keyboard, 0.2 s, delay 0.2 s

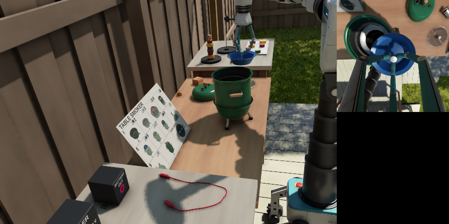R 315 498 1485, -6 100 2, 78 3 63, 15, tips 0 -13 198, 13 8 199, -12 8 199. Base. Camera 1578, -7 47 88, 99 14 0

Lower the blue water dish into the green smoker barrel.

> a19 s20 q2 z12
